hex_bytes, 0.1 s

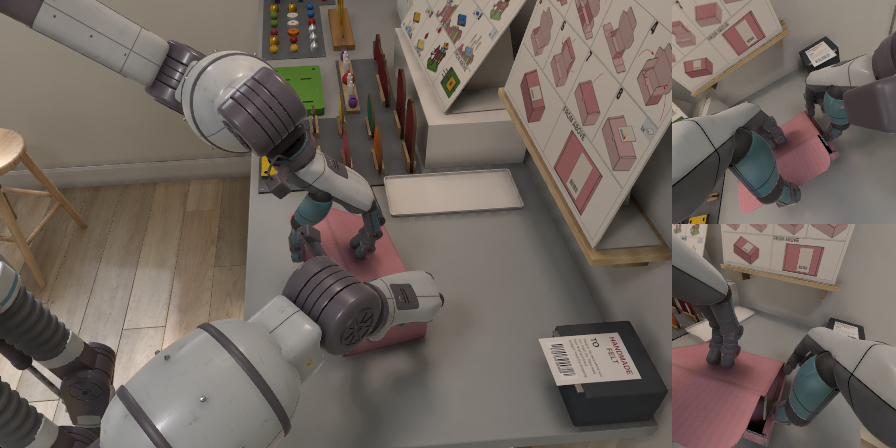R 64 691 562, -11 90 41, 96 0 26, 34, tips 21 20 153, 22 93 154, 8 54 90. L -22 628 638, -18 98 -3, -94 -18 -28, 74, tips 21 -10 154, 30 -104 154, 6 -105 155. Base. Camera 775, -2 67 74, 100 2 0

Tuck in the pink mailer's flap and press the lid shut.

800800800800800800BBF8008008008008008008008008008007F782B8AF8047FD65C7FB8137FB800800800800800800800800800
